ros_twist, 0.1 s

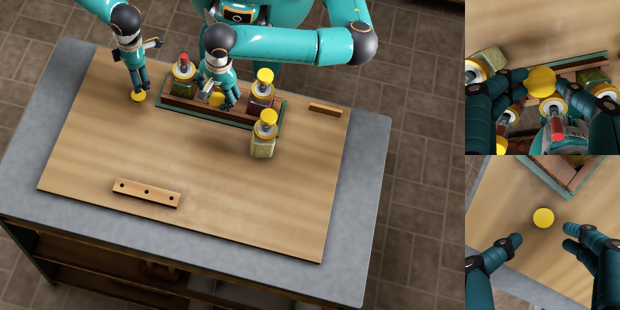R 414 -206 114, -1 1 -100, 77 64 0, 49, tips 0 -34 145, 12 32 146, -12 33 147. L 468 23 200, -1 0 -100, -26 -96 1, 32, tips 0 24 145, 12 -24 146, -12 -25 146. Base. Camera 1229 186 1479, -44 -6 -90, -25 97 6

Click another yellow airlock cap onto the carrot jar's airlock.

right_twist: {linear: {x: -0.001, y: 0.002, z: -0.154}, angular: {x: 0.00, y: 0.00, z: 0.00}}
right_gripper: {position: 0.049}
right_thumb: {thumb_x: 0.000, thumb_y: 0.000, thumb_z: 0.000}
right_index: {index_x: 0.000, index_y: 0.000, index_z: 0.000}
right_middle: {middle_x: 0.000, middle_y: 0.000, middle_z: 0.000}
left_twist: {linear: {x: -0.185, y: -0.003, z: 0.142}, angular: {x: 0.11, y: 0.27, z: 0.41}}
left_gripper: {position: 0.017}
left_thumb: {thumb_x: 0.000, thumb_y: 0.000, thumb_z: 0.000}
left_index: {index_x: 0.000, index_y: 0.000, index_z: 0.000}
left_middle: {middle_x: 0.000, middle_y: 0.000, middle_z: 0.000}
cmd_vel: {linear: {x: 0.000, y: 0.000}, angular: {z: 0.00}}
